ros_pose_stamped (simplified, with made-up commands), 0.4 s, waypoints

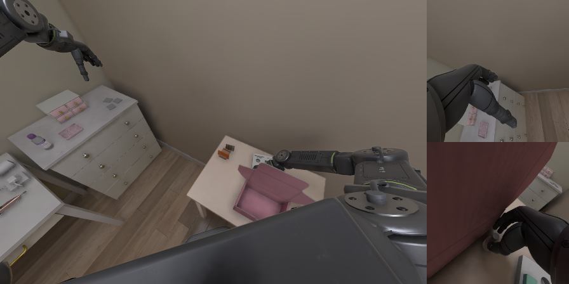R 329 -305 830, -24 11 -97, 42 91 1, 26, tips 13 21 104, 20 59 105, 5 60 105, -9 34 56, -18 33 50. L 722 264 1299, 0 0 -100, -98 22 0, 81, tips 13 10 103, 18 -89 104, 3 -90 105, -11 -90 102, -24 -88 86. Base. Head -15 54. Camera 125 -20 1560, 57 -15 -81, -26 -97 0
right_pose: {position: {x: 0.3288, y: -0.3051, z: 0.8302}, orientation: {x: -0.211, y: -0.968, z: -0.031, w: 0.128}}
right_gripper: {position: 0.0263}
right_thumb: {thumb_x: 0.0128, thumb_y: 0.0206, thumb_z: 0.1044}
right_index: {index_x: 0.0197, index_y: 0.0594, index_z: 0.1053}
right_middle: {middle_x: 0.0051, middle_y: 0.0597, middle_z: 0.1051}
right_ring: {ring_x: -0.0086, ring_y: 0.0337, ring_z: 0.0557}
right_little: {little_x: -0.0183, little_y: 0.0331, little_z: 0.0501}
left_pose: {position: {x: 0.7223, y: 0.2638, z: 1.2992}, orientation: {x: 0.625, y: -0.781, z: 0.000, w: 0.000}}
left_gripper: {position: 0.0806}
left_thumb: {thumb_x: 0.0127, thumb_y: 0.0104, thumb_z: 0.1033}
left_index: {index_x: 0.0177, index_y: -0.0891, index_z: 0.1042}
left_middle: {middle_x: 0.0034, middle_y: -0.0896, middle_z: 0.1052}
left_ring: {ring_x: -0.0105, ring_y: -0.0901, ring_z: 0.1021}
left_little: {little_x: -0.0237, little_y: -0.0879, little_z: 0.0857}
base: {forward: 0.0000, left: 0.0000, turn_left: 0.000}
head: {pan: -0.262, tilt: 0.942}

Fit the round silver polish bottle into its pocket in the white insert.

right_pose: {position: {x: 0.3289, y: -0.3055, z: 0.8284}, orientation: {x: -0.211, y: -0.969, z: -0.030, w: 0.127}}
right_gripper: {position: 0.0219}
right_thumb: {thumb_x: 0.0127, thumb_y: 0.0237, thumb_z: 0.1045}
right_index: {index_x: 0.0198, index_y: 0.0552, index_z: 0.1053}
right_middle: {middle_x: 0.0052, middle_y: 0.0542, middle_z: 0.1055}
right_ring: {ring_x: -0.0087, ring_y: 0.0331, ring_z: 0.0552}
right_little: {little_x: -0.0178, little_y: 0.0334, little_z: 0.0497}
left_pose: {position: {x: 0.7223, y: 0.2639, z: 1.2989}, orientation: {x: 0.625, y: -0.781, z: 0.000, w: 0.001}}
base: {forward: 0.0001, left: 0.0001, turn_left: 0.000}
